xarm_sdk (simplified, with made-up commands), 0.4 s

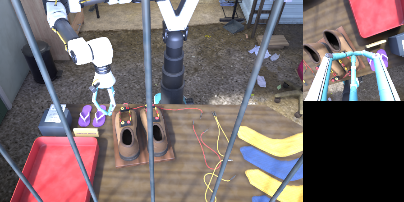R 528 -397 987, 16 -3 -99, -85 -51 -12, 1, tips 0 -7 200, 6 3 199, -6 3 200. Base. Camera 1298 -305 1835, -69 8 -72, 14 99 -2
arm.set_servo_cartesian([527.9, -396.5, 987.3, -172.9, -6.4, -59.6])
arm.set_gripper_position(6)
arm.move_thumb(0.0, -7.1, 199.6)
arm.move_index(6.3, 3.3, 199.1)
arm.move_middle(-6.0, 3.4, 199.6)
base.move(0.0, 0.0, 0.0)

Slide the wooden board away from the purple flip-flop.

arm.set_servo_cartesian([530.7, -400.4, 956.7, -174.0, 6.6, -94.6])
arm.set_gripper_position(3)
arm.move_thumb(0.0, -6.7, 199.1)
arm.move_index(5.9, 2.9, 199.0)
arm.move_middle(-4.9, 2.5, 198.7)
